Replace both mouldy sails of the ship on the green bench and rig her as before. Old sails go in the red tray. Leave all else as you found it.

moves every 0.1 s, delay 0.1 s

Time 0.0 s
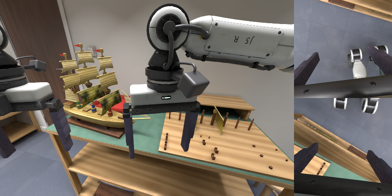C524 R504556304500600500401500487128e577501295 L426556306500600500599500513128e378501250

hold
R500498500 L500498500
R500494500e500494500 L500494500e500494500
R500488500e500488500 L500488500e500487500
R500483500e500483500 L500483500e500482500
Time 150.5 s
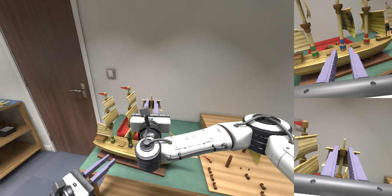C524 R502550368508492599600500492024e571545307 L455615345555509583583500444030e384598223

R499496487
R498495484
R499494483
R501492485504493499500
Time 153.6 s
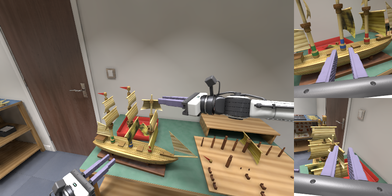C524 R513549367427521565567502574024e618522274 L455615345555509583583500444030e384597223

R495501503
R495501499500503500500
R498500494500507499500e503517501
R500500491500510499500
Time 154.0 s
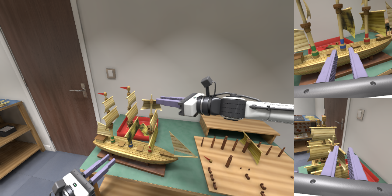C524 R511549367431521569571502571024e617526276 L455615345555509583583500444030e384597223

R499500491500511500500
R497499492500512501500
R496500492500511500500
R495500492500511500500
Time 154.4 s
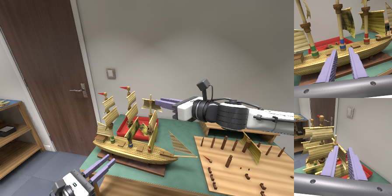C524 R510549363444521580582502557024e616531279 L455615345555509583583500444030e384597223

R495500492500511500500
R495500493500512500500
R495500494500513500500
R494499495500513500500
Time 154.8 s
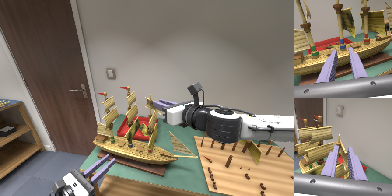C524 R507549360459521589591502541024e609530287 L455615346555509583583500444030e384597223

R493500495499514500500
R493501495499514499500
R493500496500514499500
R494499498500513500500
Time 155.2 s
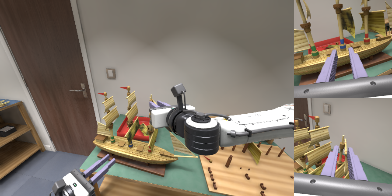C524 R504549358476522595597502524024e598527295 L455615345555509583583500444030e384597223

R494500499500511500500
R495500499500509500500
R496500499500508500500
R496501499500508500500
